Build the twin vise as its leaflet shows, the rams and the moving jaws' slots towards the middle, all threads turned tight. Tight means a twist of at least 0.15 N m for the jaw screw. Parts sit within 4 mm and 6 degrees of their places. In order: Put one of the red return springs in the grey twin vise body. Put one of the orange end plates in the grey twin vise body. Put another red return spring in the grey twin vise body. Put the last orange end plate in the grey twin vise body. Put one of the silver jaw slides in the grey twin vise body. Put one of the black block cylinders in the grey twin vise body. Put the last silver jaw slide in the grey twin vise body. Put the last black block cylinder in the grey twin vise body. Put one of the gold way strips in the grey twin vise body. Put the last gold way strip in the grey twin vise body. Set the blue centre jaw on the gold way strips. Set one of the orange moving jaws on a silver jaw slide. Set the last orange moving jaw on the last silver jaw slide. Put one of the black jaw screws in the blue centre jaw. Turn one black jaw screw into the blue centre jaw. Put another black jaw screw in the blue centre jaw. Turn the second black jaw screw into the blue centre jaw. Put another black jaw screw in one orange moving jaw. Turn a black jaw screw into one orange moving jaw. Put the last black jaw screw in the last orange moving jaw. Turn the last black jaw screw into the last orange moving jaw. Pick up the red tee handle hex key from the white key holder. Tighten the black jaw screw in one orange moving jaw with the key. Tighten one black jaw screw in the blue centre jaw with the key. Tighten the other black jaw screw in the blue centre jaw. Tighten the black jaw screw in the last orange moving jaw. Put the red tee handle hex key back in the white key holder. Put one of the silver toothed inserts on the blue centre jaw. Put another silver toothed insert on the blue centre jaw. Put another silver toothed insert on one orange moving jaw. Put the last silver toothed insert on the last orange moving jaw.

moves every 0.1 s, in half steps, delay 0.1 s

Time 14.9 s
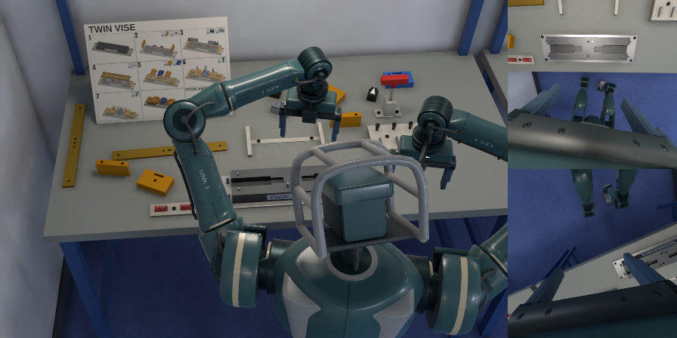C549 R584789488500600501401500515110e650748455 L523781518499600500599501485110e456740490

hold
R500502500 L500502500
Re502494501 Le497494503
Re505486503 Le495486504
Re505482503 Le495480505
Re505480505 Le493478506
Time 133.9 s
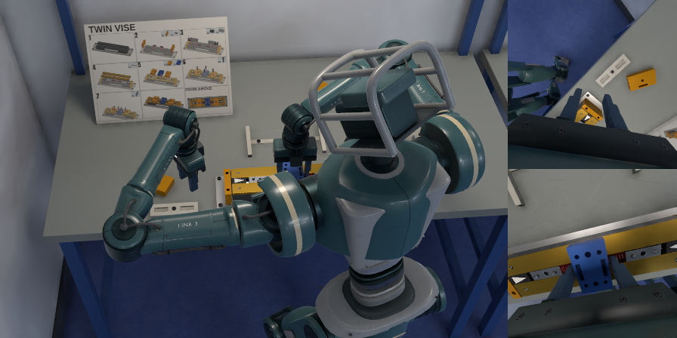C549 R518840539499600501600501506070e582770575 L450814509500600500443500582039e426771440

R500490500
R501466502
R503444512500496500500
R517454549500488500500
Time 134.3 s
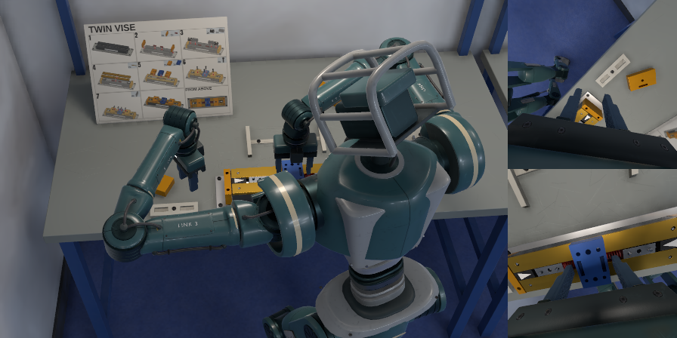C549 R518833539499600500600501507070e584766575 L450814509500600500443500582039e426771440

R533480592498482501500
R542504615498476501500
R543516619499472498500
R542520617501470498500
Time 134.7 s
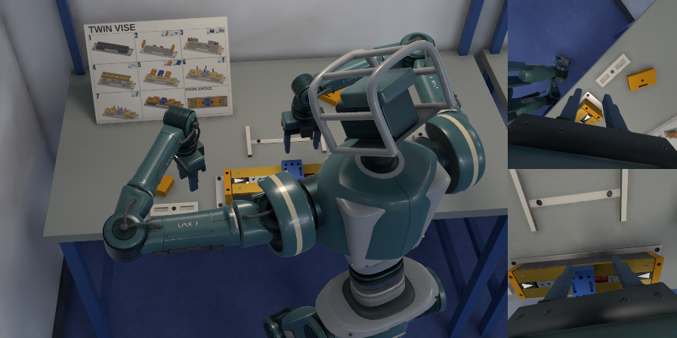C549 R526832562499600499597501524070e599768578 L450814509500600500443500582039e426771440

R544522617500468500500
R545522618500466500500
R543520619502464499500
R543520619502464499500
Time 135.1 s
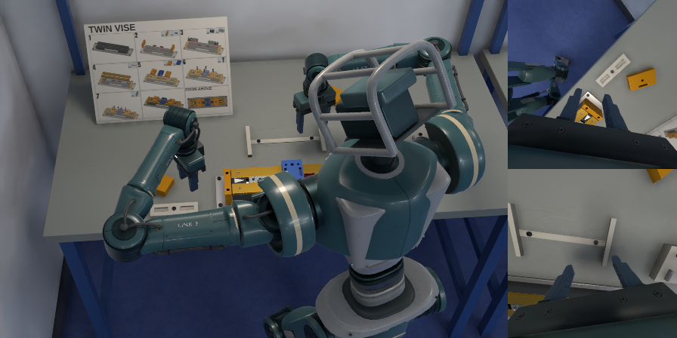C549 R535836588500600499588501547070e610772579 L450814509500600500443500582039e426771440

R543520619500464500500
R543522619500466500500
R542522617502468499500
R540520618502470499500
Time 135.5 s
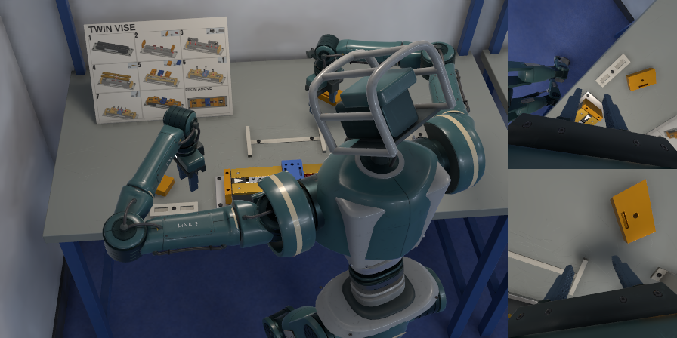C549 R545841614500600499574501568070e611776579 L450814509500600500443500582039e426771440

R539520612500474500500
R530526587500480500500
R518530557502486499500
R508518529
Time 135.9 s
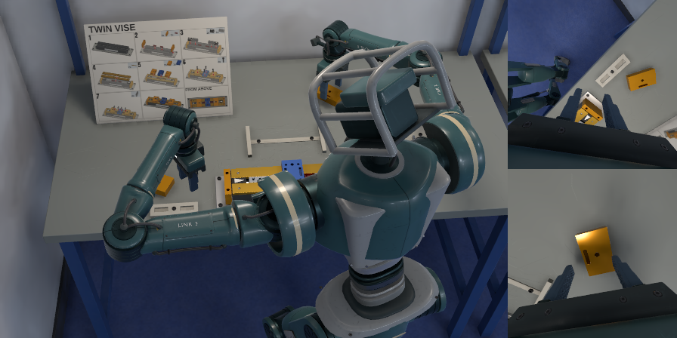C549 R552846633500600498562501578070e603781579 L450814509500600500443500582039e426771440

hold
R498500501
hold
hold
hold
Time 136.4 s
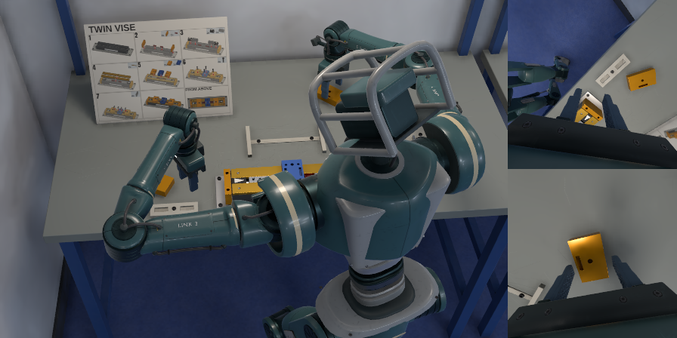C549 R552847634500600499562500579070e602782579 L450814509500600500443500582039e426771440

R498500499
R496500499
hold
hold
hold
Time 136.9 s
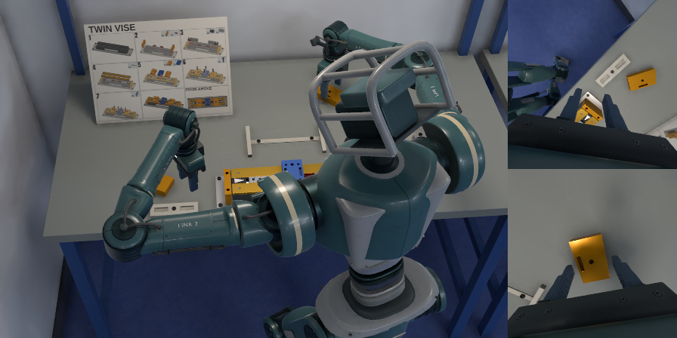C549 R552847634500600500562500579070e602782579 L450814509500600500443500582039e426771440

R496502501502500501500
R492506502503500503500
R496518501
R500530500501500502500
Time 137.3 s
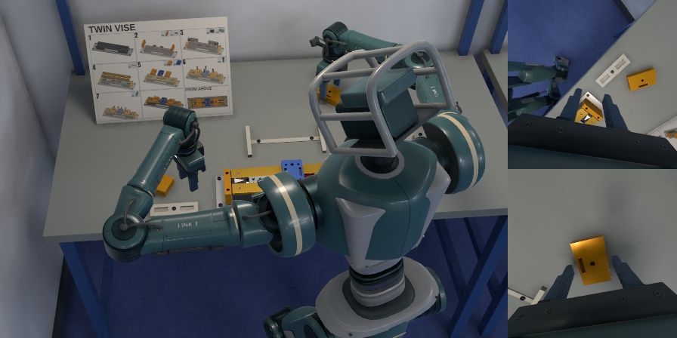C549 R551849634499600501562500579070e602783579 L450814509500600500443500582039e426771440

R500526500
R501514502
hold
hold
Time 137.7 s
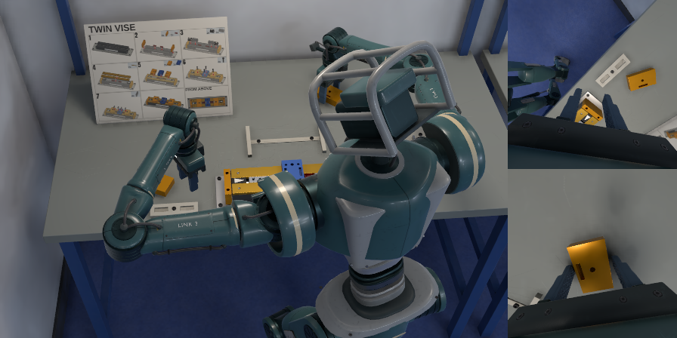C549 R551852635498600501562500579070e601785579 L450814509500600500443500582039e426771440

R500500500
hold
R500500500500500500475
hold
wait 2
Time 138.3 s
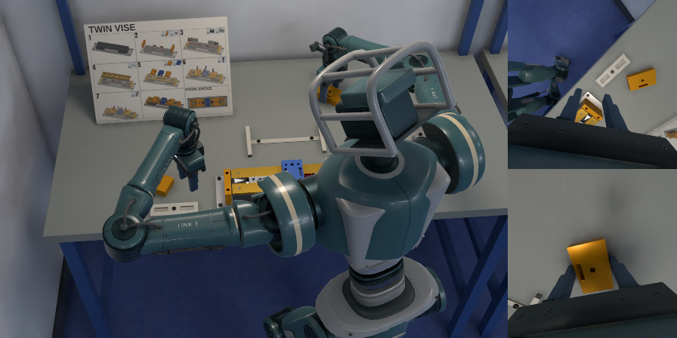C549 R551852635498600501562500579056e601785579 L450814509500600500443500582039e426771440

R499496498
R499478488500502500500
R497458474500508500500
R492454440500514500500e549458503
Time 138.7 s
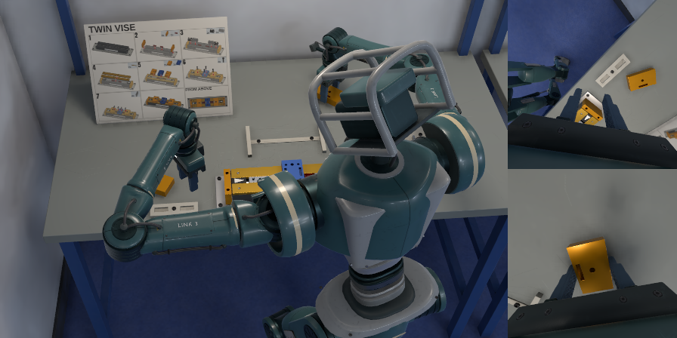C549 R550850633498600501563500578056e605782579 L450814509500600500443500582039e426771440

R489462408500520500500e564462499
R489472389500526500500e560472498
R488478385498528501500e543482497
R487482383498530499500e532484495
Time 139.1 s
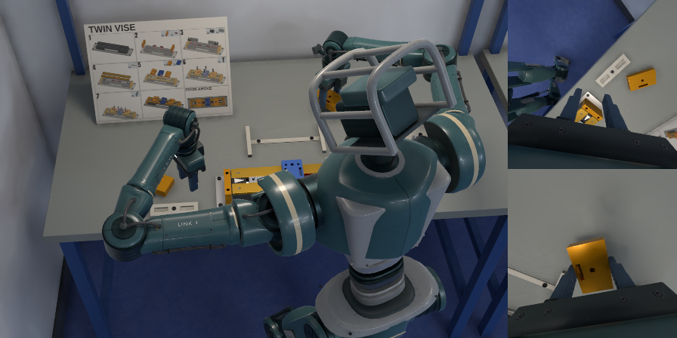C549 R548843613498600502575500566056e617775579 L450813509500600500443500582039e426770440

R487480383498532499500e522482496
R487480383498534501500e510480497
R486480386498534501500e506486498
R488480385498534499500e492486500
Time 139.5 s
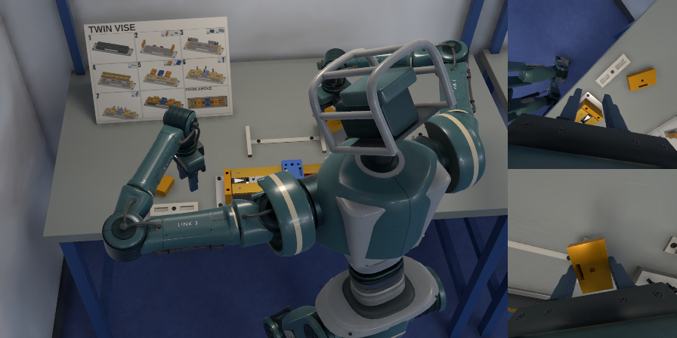C549 R546839588499600501588500547056e620772578 L450814509500600500443500582039e426771440

R486480386499534498500
R485480384500532500500
R485480384498530501500
R488480387498528501500
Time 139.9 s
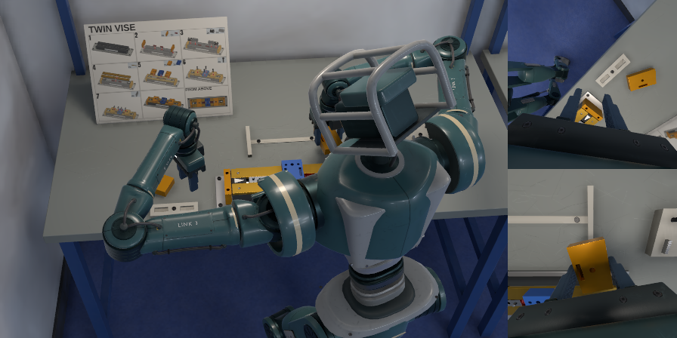C549 R543835563500600501597500524056e615769579 L450814509500600500443500582039e426771440

R487484392498524501500
R489498414498518501500
R493510442498512501500
R496512470
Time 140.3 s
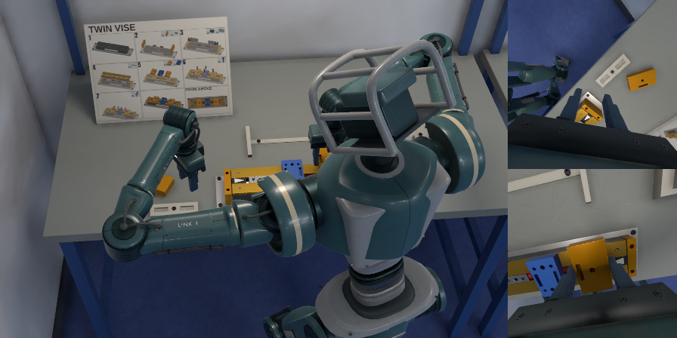C549 R541834542500600501600500508056e605768579 L450814509500600500443500582039e426771440

R497508490
hold
hold
hold
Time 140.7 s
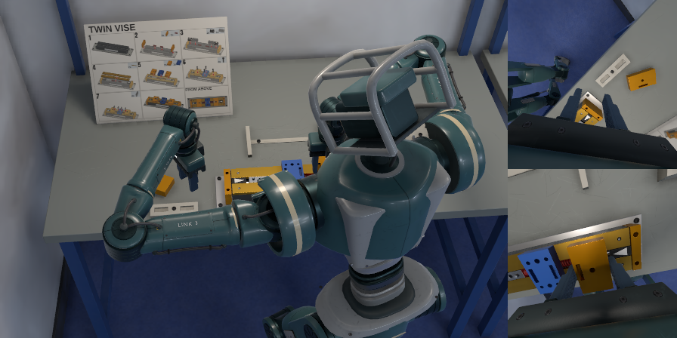C549 R541836540500600500600500507056e604769579 L450814509500600500443500582039e426771440

R501498502
R499500502
R499504502502502499500
R498508501
R500510500
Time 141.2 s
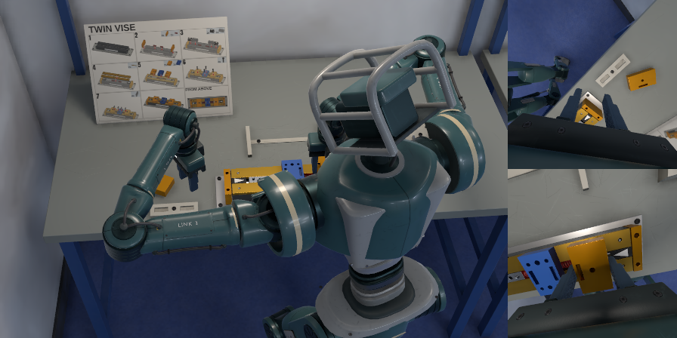C549 R540837540500600501600500506056e604770579 L450814509500600500443500582039e426771440

R500510500e498502501
R500510500
R500510500
R500510500
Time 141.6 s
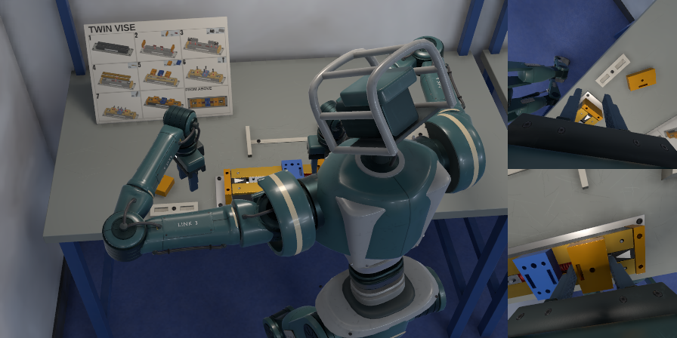C549 R540840540500600501600500506056e603771579 L450814509500600500443500582039e426771440

R500506500
hold
hold
R500504500500500500510 L482518519500512500531
R500500500500500500505 L463536541500526500500
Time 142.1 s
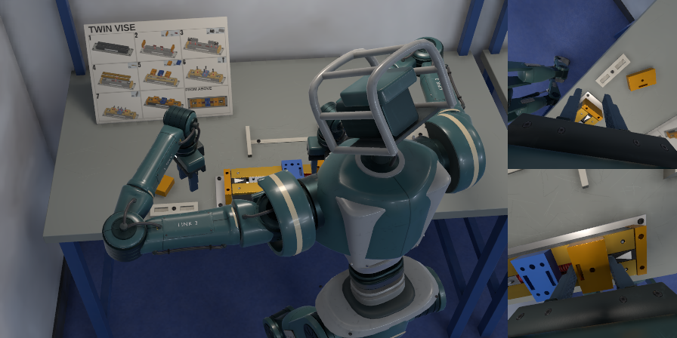C549 R540840540500600501600500506056e603771579 L450814509500600500443500582039e426771441

R500498500 L447554558500544500500
R500492500 L436564571501560502500
R500472500 L430570577501572502500
R504452505 L430570577502576501500
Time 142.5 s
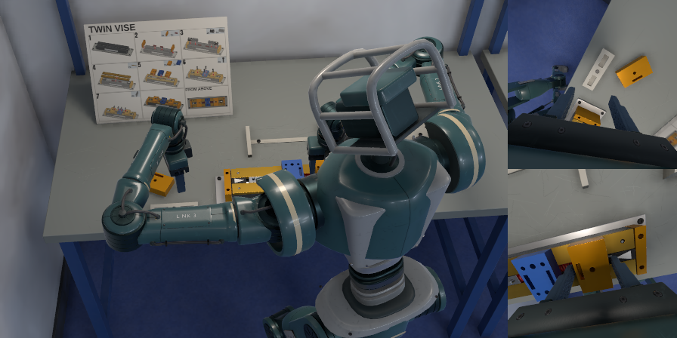C549 R540839540500600501600500506066e603770579 L438826523500600499477501597070e425772452

R521436517 L432570577502574501500e500508570
R539430531498500501500 L434570572503566503500e504506576
R558434546 L449562557503550503500e506512559
R569444554 L466550536501532502500
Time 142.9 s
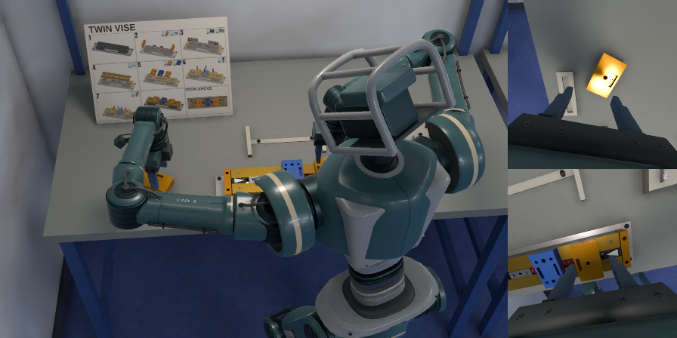C549 R546825545499600501600501506061e617763577 L424841538500600500528500596070e425774467

R571452555499500498500e601488477 L484528517501516502500
R569458554e590490472 L495508505
R555476543499500498500e570498475
R539494531 L500500500
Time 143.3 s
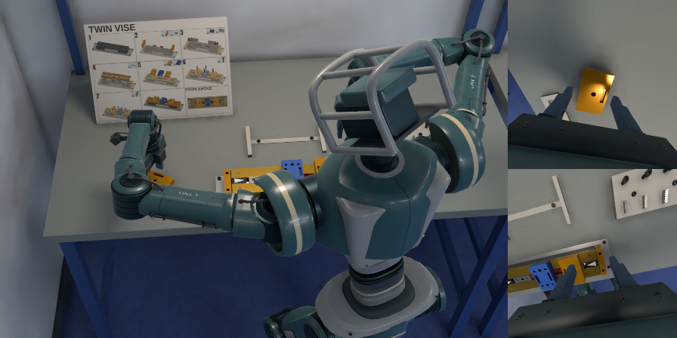C549 R561814557499600500600501506061e637761572 L421847542500600500538500593070e426775469

R519502516
R505502505
hold
hold
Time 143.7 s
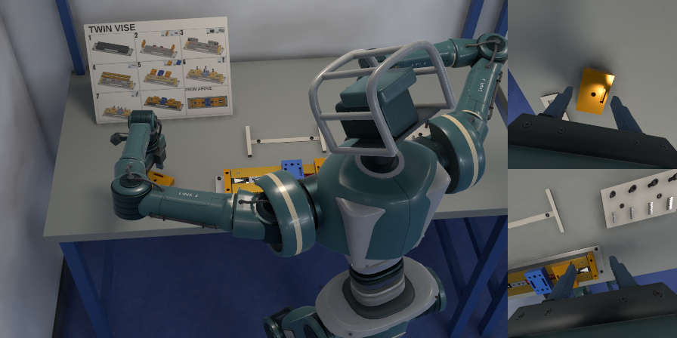C549 R565814560500600500600500506061e640762571 L421847542500600500538500593070e426775469

L502508501
L507518502499502498500
L505528503
L502534501
L500528500
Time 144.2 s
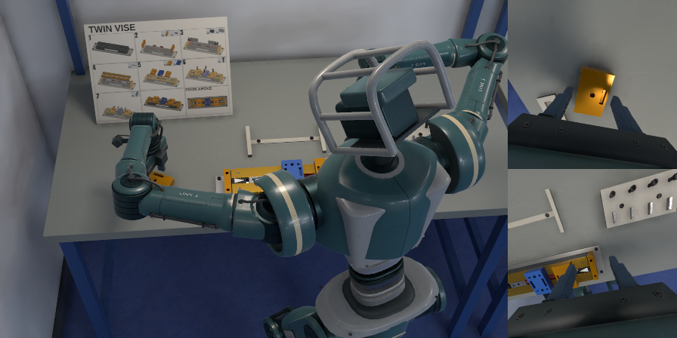C549 R565815560500600500600500506061e640762571 L422851542500600500538500592070e426777471

L500514500
hold
hold
hold
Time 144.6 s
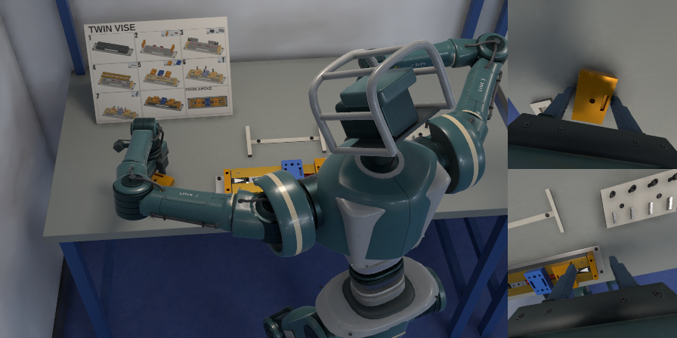C549 R565815560500600500600500506061e640762571 L422854542500600500538500592070e426778471

L500500500500500500475
hold
hold
hold
hold
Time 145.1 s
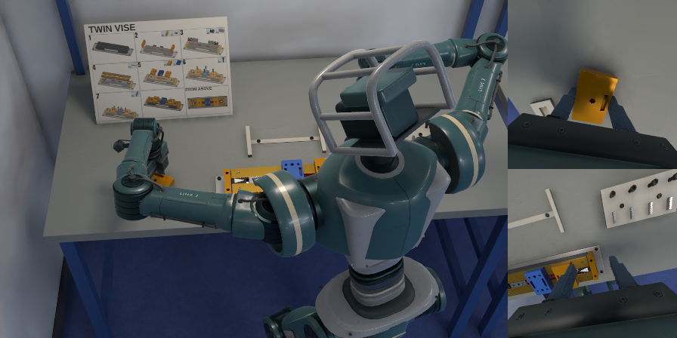C549 R565815560500600500600500506061e640762571 L422854542500600500538500592056e426778471

hold
L504486499500502500500
L510458499500508500500
L533434499500520500500
L571428495500534500500
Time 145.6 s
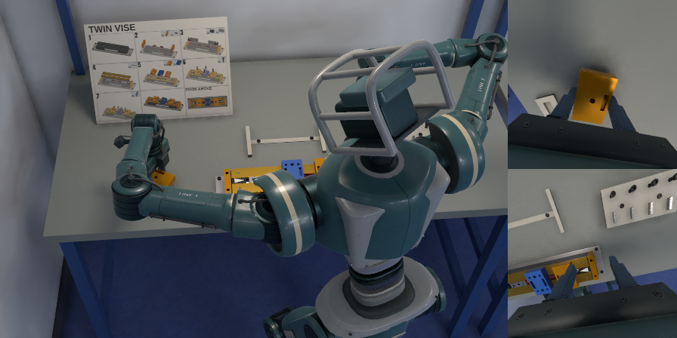C549 R565815560500600500600500506061e640762571 L425846542501600500545500589056e426776469

L604444493500544500500
L617464489498550501500
L624478489498556501500
L626484491499558498500e506488529
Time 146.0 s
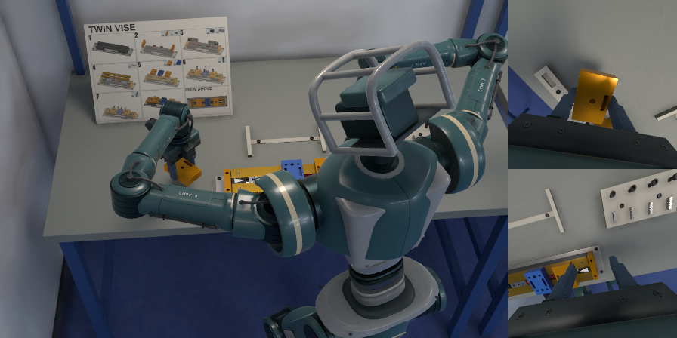C549 R565815560500600500600500506061e640762571 L449837540499600499574501567056e426773470

L628486490499558498500e509486541
L628486490500556500500e514484552
L625488489500554500500
L624488489499550498500
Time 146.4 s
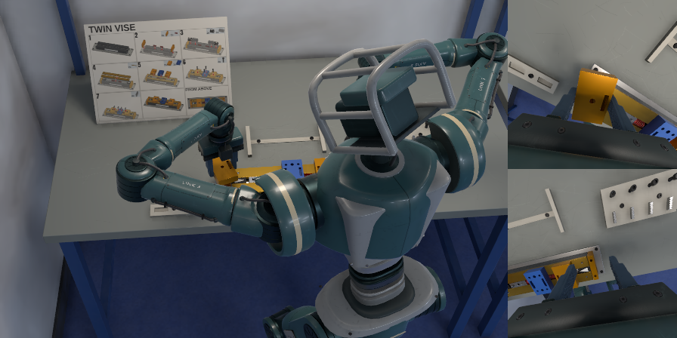C549 R565815560500600500600500506061e640762571 L476835538499600500595501530056e429770481

L608494492499540498500
L581508493499526498500
L550514495499514498500
L520510497500506500500
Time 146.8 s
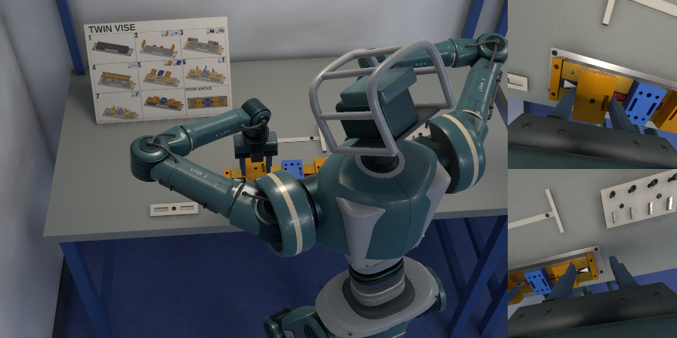C549 R565815560500600500600500506061e640762571 L494836536500600500600500509056e435770493

L504504499500502500500
hold
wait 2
L498500501
L498502501
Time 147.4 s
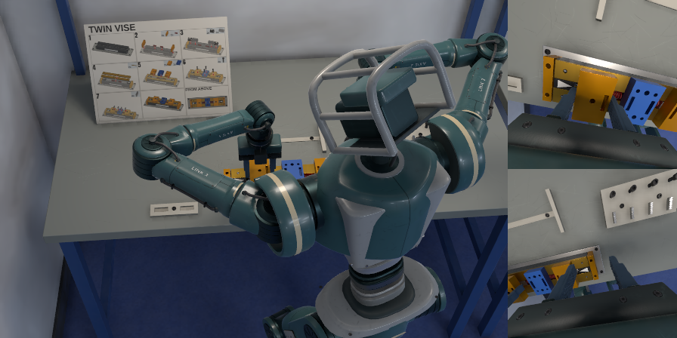C549 R565815560500600500600500506061e640762571 L494837536500600500600500508056e435771494

L500504500501500502500
L500508500
L500510500
L500510500
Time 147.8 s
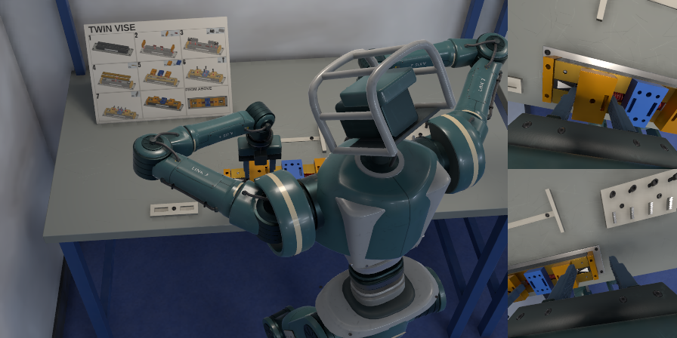C549 R565815560500600500600500506061e640762571 L494838536499600500600501508056e435771494

L500510500
L500516500
L500498500500500500500
hold
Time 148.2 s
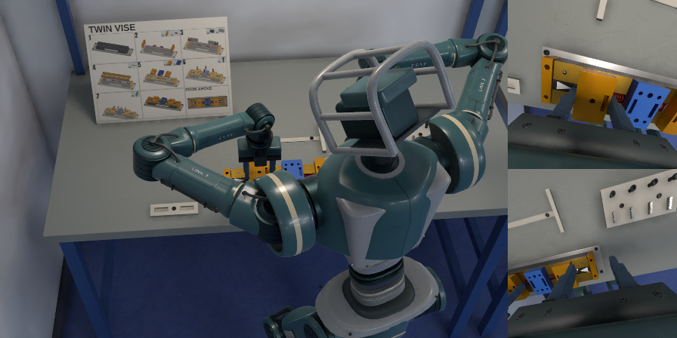C549 R565814559500600500600500506061e640762571 L494838536499600500600501508056e435772494

hold
hold
hold
hold
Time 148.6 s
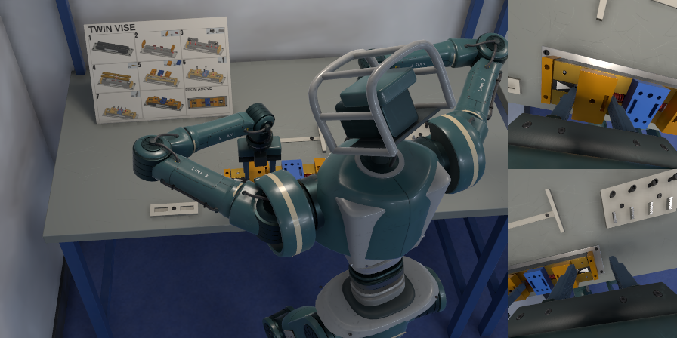C549 R565815560500600500600500506061e640762571 L494838536499600500600501508056e435772494

L500492500498500501500
L500488500
L500490500
hold
hold
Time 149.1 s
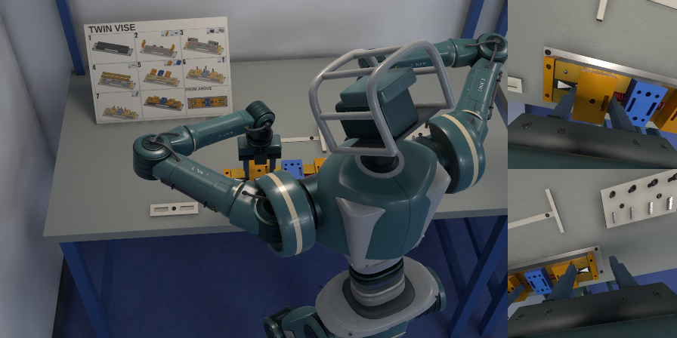C549 R565815560500600500600500506061e640762571 L494837536499600499600501508056e435771494

hold
L502500501
L502502501500502500500
L502506501
L500510500
